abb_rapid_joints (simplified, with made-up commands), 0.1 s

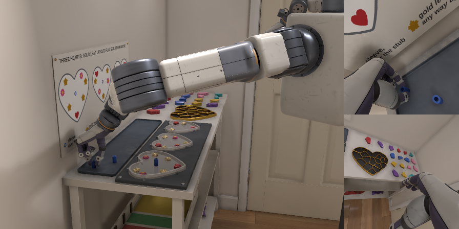R joints 9 118 -5 118 99 -47 30, 472 -409 295, 0 0 -100, 100 0 0, 96, tips 15 -12 123, 21 106 124, 4 106 125, -13 107 122, -28 104 102. L joints 68 69 -90 99 40 -59 82, 560 438 13, 0 0 -100, -84 -54 0, 2, tips 15 -33 125, 16 -57 126, 7 -44 72, -10 -40 64, -21 -39 58. Torso joints 684. Base. Camera -336 964 456, 69 -67 -27, -70 -72 0
T_ROB_R: MoveAbsJ [8.6,118.0,-5.4,117.5,98.8,-47.4,30.1], v10, fine, tool0;
T_ROB_R: g_MoveTo 96.0;
T_ROB_R: Set_thumb [14.9,-12.0,123.1];
T_ROB_R: Set_index [21.1,105.6,124.2];
T_ROB_R: Set_middle [3.9,106.3,125.3];
T_ROB_R: Set_ring [-12.5,106.7,121.6];
T_ROB_R: Set_little [-28.1,104.4,102.2];
T_ROB_L: MoveAbsJ [67.7,69.2,-90.3,99.0,39.5,-59.3,81.7], v10, fine, tool0;
T_ROB_L: g_MoveTo 1.9;
T_ROB_L: Set_thumb [15.0,-33.3,124.7];
T_ROB_L: Set_index [16.0,-56.8,125.8];
T_ROB_L: Set_middle [6.7,-43.6,72.2];
T_ROB_L: Set_ring [-9.5,-40.2,64.2];
T_ROB_L: Set_little [-21.0,-39.3,57.7];
Set_torso [683.7];
Set_base [0.0,0.0,0.0];

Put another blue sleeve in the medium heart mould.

T_ROB_R: MoveAbsJ [8.6,118.0,-5.5,117.5,98.8,-47.4,30.1], v10, fine, tool0;
T_ROB_L: MoveAbsJ [68.2,69.6,-89.9,99.6,40.1,-60.0,81.2], v30, fine, tool0;
T_ROB_L: g_MoveTo 0.0;
T_ROB_L: Set_thumb [15.8,-38.7,123.3];
T_ROB_L: Set_index [16.8,-52.0,124.0];
T_ROB_L: Set_middle [6.7,-43.6,70.4];
T_ROB_L: Set_ring [-9.6,-40.1,62.5];
T_ROB_L: Set_little [-20.6,-39.3,56.5];
